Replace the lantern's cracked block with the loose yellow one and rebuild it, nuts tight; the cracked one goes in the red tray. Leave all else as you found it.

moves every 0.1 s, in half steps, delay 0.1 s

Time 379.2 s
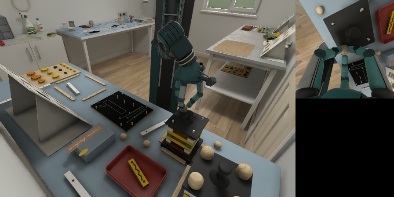C536 R537585360502599487400502500017t500484653i515509653m485509653e526554428

R498508499503590491500t500501499i498499500m503498500
R498508499502608488500i497498500m506497500
R500508500503612486500t500503498i495497499m507496499
R500506500501614485500t500504498i494497498m509495497
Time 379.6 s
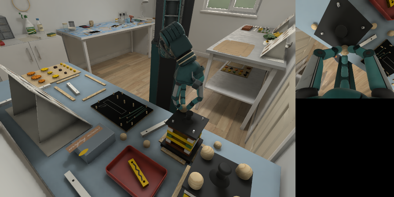C536 R537585361501599488420508559019t500483653i515509653m484509654e527556436

R500504500500606487500t500506498i493496497m510494495
R500496500498566493500t500507498i493496497m512493493
R500490500499518497500
R500492500499460504500t500500501i500500499m500500499
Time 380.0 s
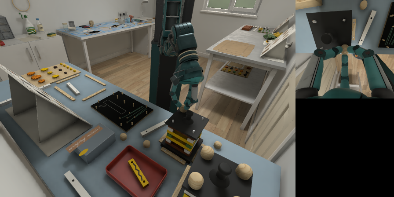C536 R537584361502599488467512594013t500486652i513508653m488507652e529557444

R500496500498416510500t500496502m496502500
R499498497497394514500t500492503i503502501m491505503
R499500497497388514500t500497501i502501501m496502502
R499500497498390512500t500500499i500500501m500500501
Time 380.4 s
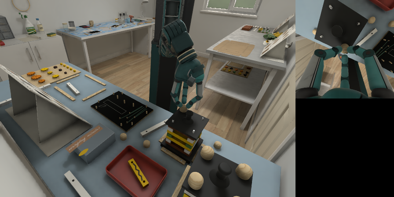C536 R537584361501599488418508557018t500482654i514508652m484509653e528557439

R501500498500396511500t500502499
R501508498500434506500t500502499m502499499
R501516498499484502500
R501514498502544494500
